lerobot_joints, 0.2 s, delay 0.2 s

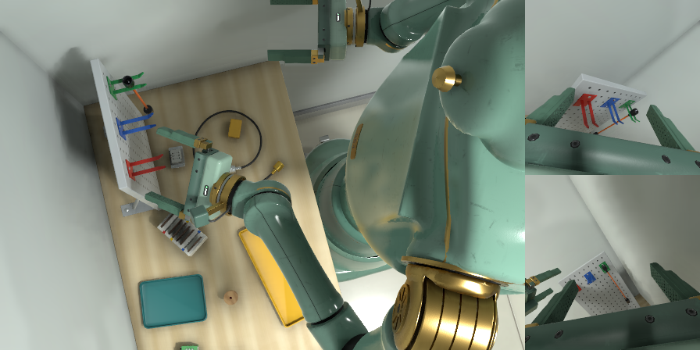R joints -33 31 -26 130 92 29 101, 321 -172 1229, 97 23 -7, 20 -94 -29, 110. L joints 1 22 -40 117 131 54 68, 452 113 1218, 95 -15 -28, 0 -88 47, 110. Torso joints 654. Camera 244 235 2311, 3 -14 -99, -97 -25 0
{"right_j1.pos": -33.0, "right_j2.pos": 31.4, "right_j3.pos": -26.3, "right_j4.pos": 129.7, "right_j5.pos": 92.0, "right_j6.pos": 29.5, "right_j7.pos": 100.5, "right_grip.pos": 100, "left_j1.pos": 1.0, "left_j2.pos": 22.3, "left_j3.pos": -39.6, "left_j4.pos": 117.3, "left_j5.pos": 131.2, "left_j6.pos": 54.2, "left_j7.pos": 68.4, "left_grip.pos": 100, "t1.pos": 653.7}

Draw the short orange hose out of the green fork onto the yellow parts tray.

{"right_j1.pos": -35.4, "right_j2.pos": 31.7, "right_j3.pos": -26.1, "right_j4.pos": 127.9, "right_j5.pos": 83.0, "right_j6.pos": 29.6, "right_j7.pos": 109.1, "right_grip.pos": 100, "left_j1.pos": 16.9, "left_j2.pos": 8.6, "left_j3.pos": -44.3, "left_j4.pos": 108.6, "left_j5.pos": 138.4, "left_j6.pos": 83.7, "left_j7.pos": 47.3, "left_grip.pos": 89, "t1.pos": 653.7}
